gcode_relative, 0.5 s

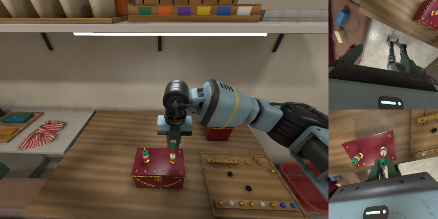R 452 -80 1014, -1 0 -100, -15 -99 0, 20. L 289 301 1205, 0 0 -100, 0 -100 0, 110. Base. Head -7 37. Camera 152 -11 1409, 79 -10 -60, -12 -99 0

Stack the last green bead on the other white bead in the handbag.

T1 G91 G1 X-0.1 Y-0.9 Z-7.2 A-0.1 B-0.5 C0.0 S0.0
